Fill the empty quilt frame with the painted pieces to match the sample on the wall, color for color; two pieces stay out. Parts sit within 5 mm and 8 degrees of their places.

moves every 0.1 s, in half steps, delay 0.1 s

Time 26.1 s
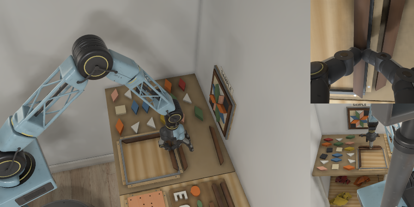C550 R504832464499600500598501520000t500487676i530595676m500509678r470594676e438669446

R493502500
R493500500
hold
R500502500
R500504500
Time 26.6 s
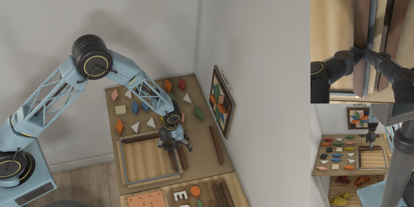C550 R503833464500600500598500520000t500487676i530595676m500509678r470594676e438669446

R500506500
R500506500
R501506498
R503506500
hold
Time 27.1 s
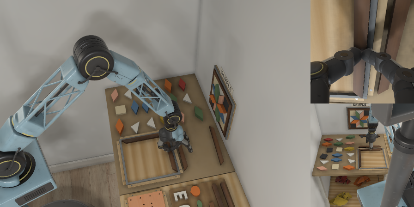C550 R503834464499600500598501520000t500487676i530595676m500509678r470594676e439670446

hold
hold
R500500503
hold
R500500503
hold
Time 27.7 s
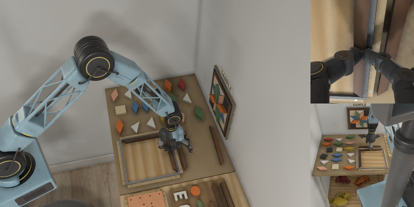C550 R504835464499600500598501520000t500487676i530595676m500509678r470594676e439671447

hold
Rm500489495r500501500
Rt500505498i500508497m500493497r500508497
Rt500498499i500517491m500501499r500519490
Rt500494500i500521487m500507500r500522487
Rt500494500i500516489m500508501r500519487
Ri500514489r500513490
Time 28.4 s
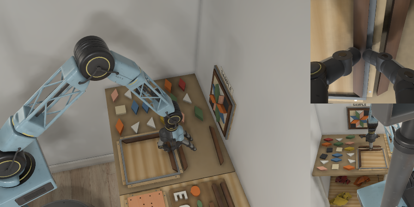C550 R504835465499600500598501520005t500484676i530613666m500512677r470615665e439671447

hold
Rm500501500
hold
Ri500501499
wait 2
R500498500
R500488500
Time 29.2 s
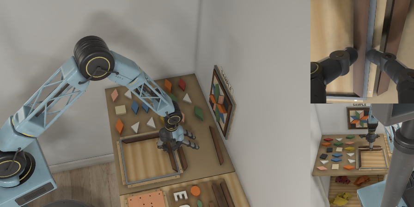C550 R504835465499600500598501520012t500481676i530624657m500517678r470624657e439671447

R500476500
R507466500
R518462503
R538474508
R553490512
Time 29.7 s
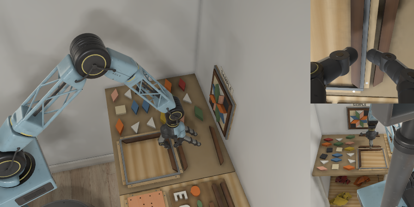C550 R506827465500600500598500520013t500481676i530624657m500517678r470624657e437668446

R553500512
R543504509
R526504505
R512510501
hold
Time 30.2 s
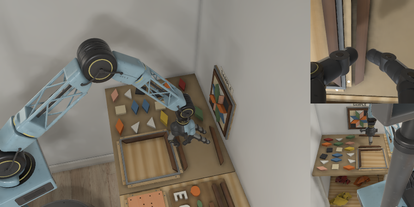C550 R517828467499600500598501520013t500481676i530624657m500517678r470624657e441673446

R500502500
hold
hold
R500508500
R502516501
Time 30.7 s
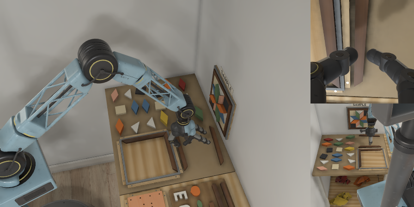C550 R517829468499600500598501520013t500481676i530624657m500517678r470624657e442674447

R503522500
R503526500
R500524500
R500520500
R500514500
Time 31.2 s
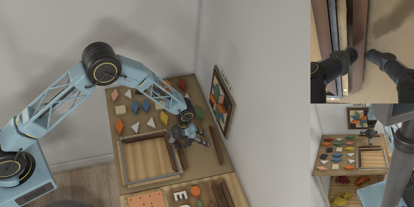C550 R518835468499600500598501520013t500481676i530624657m500517678r470624657e444678447

R500510500
R500506500
hold
hold
Rt500502500m500498500
Rt500505500m500495500
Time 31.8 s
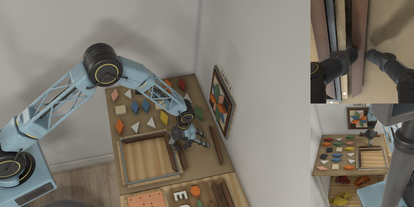C550 R518837468499600500598501520012t500481676i530624657m500517678r470624657e445679448

Rm500495500
Rt500505500m500495500
Rt500505500m500495500
Rt500501500m500499500
Rt500502499i500498502m500496498r500499501
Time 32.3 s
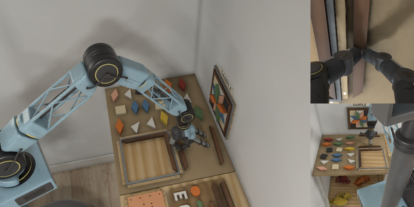C550 R518837468499600500598501520000t500487676i530624657m500510678r470624657e445679448

Rt500504498i500494505m500492496r500496504
Rt500506497i500493506m500490495r500491507
Ri500492506r500491507
Ri500492506r500492506
R500498500i500492506r500492505
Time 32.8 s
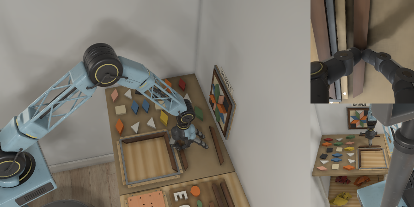C550 R518837468499600500598501520000t500487676i530616664m500509678r470615665e445679448

R500488500i500492505r500492505
R498474499i500492505r500492505
R492460497i500492505r500492505e478470503
R484456495i500492505r500492505e472462502
R465466494i500491504r500493504
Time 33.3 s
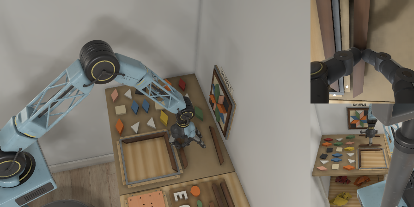C550 R517831467500600500598500520000t500487676i530604672m500509678r470603672e443676448

R441482489500500500500
R416494483i500495502r500498501
R398498480
R391500480
R389500478
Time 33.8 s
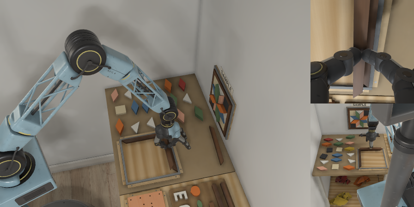C550 R497827463500600500598500520000t500487676i530595676m500509678r470598675e434664446

R391500477
R391500477
R391500477
R391500477
R397500479
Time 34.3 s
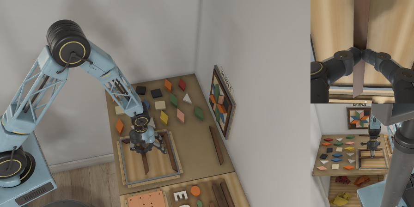C550 R468827457501600500598499520000t500487676i530595676m500509678r470598675e423653444

R409500483
R432502488
R455506490
R479514495
R493520500
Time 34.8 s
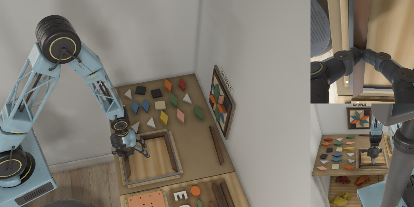C550 R449828453500600500598500520000t500487676i530595676m500509677r470598675e417648442

R499514502
R500506500
hold
hold
hold
R500502497
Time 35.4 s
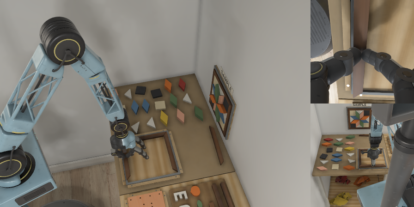C550 R449831453500600500598500520000t500487676i530595676m500509677r470598675e419650443

R501504496500502500500
hold
hold
R500502500
R500506500
